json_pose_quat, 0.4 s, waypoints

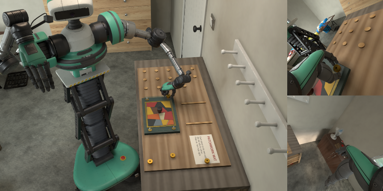R 508 -305 691, 0 0 -100, 100 0 0, 96, tips 15 -12 123, 21 106 124, 4 106 125, -13 107 122, -28 104 102. L 267 435 59, -4 -1 -100, 91 40 -4, 30, tips 15 -24 125, 24 -69 126, 6 -70 125, -10 -39 64, -21 -39 58. Base. Camera 1401 -438 1319, -64 39 -66, 54 84 -4
{"right": {"position": [0.508, -0.305, 0.691], "rotation": [0.000, 0.707, 0.707, -0.001], "gripper": 0.096, "thumb": [0.015, -0.012, 0.123], "index": [0.021, 0.106, 0.124], "middle": [0.004, 0.106, 0.125], "ring": [-0.013, 0.107, 0.122], "little": [-0.028, 0.104, 0.102]}, "left": {"position": [0.267, 0.435, 0.059], "rotation": [0.016, -0.546, -0.838, 0.015], "gripper": 0.030, "thumb": [0.015, -0.024, 0.125], "index": [0.024, -0.069, 0.126], "middle": [0.006, -0.070, 0.125], "ring": [-0.010, -0.039, 0.064], "little": [-0.021, -0.039, 0.058]}, "base": [0.000, 0.000, 0.000]}

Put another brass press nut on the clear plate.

{"right": {"position": [0.507, -0.305, 0.690], "rotation": [0.000, 0.707, 0.707, 0.000]}, "left": {"position": [0.266, 0.436, 0.066], "gripper": 0.034, "thumb": [0.015, -0.023, 0.125], "index": [0.024, -0.071, 0.126], "middle": [0.006, -0.072, 0.125], "ring": [-0.010, -0.039, 0.065], "little": [-0.021, -0.040, 0.059]}}
